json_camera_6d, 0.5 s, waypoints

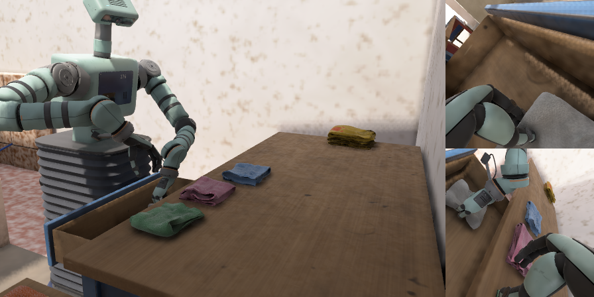R -217 63 1024, 20 98 2, 73 -16 66, 40, tips 13 13 104, 18 66 105, 4 66 105. L -213 213 1264, 6 91 41, 42 -40 82, 8, tips 12 -26 106, 18 -47 107, 4 -46 107. Base. Camera 1214, 1 -97 -25
{"right": {"position": [-0.217, 0.063, 1.024], "rotation": [-0.653, 0.117, 0.748, 0.730, -0.164, 0.663], "gripper": 0.040, "thumb": [0.013, 0.013, 0.104], "index": [0.018, 0.066, 0.105], "middle": [0.004, 0.066, 0.105]}, "left": {"position": [-0.213, 0.213, 1.264], "rotation": [-0.907, -0.121, 0.404, 0.417, -0.397, 0.817], "gripper": 0.008, "thumb": [0.012, -0.026, 0.106], "index": [0.018, -0.047, 0.107], "middle": [0.004, -0.046, 0.107]}, "base": [0.000, 0.000, 0.000]}

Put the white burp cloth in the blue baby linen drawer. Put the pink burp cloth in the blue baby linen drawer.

{"right": {"position": [-0.216, 0.063, 1.024], "rotation": [-0.653, 0.117, 0.748, 0.730, -0.164, 0.663], "gripper": 0.041, "thumb": [0.012, 0.013, 0.104], "index": [0.018, 0.066, 0.105], "middle": [0.004, 0.066, 0.105]}, "left": {"position": [-0.218, 0.228, 1.255], "rotation": [-0.907, -0.120, 0.404, 0.416, -0.412, 0.811], "gripper": 0.000, "thumb": [0.013, -0.033, 0.104], "index": [0.017, -0.043, 0.105], "middle": [0.003, -0.044, 0.106]}, "base": [0.000, 0.000, 0.000]}
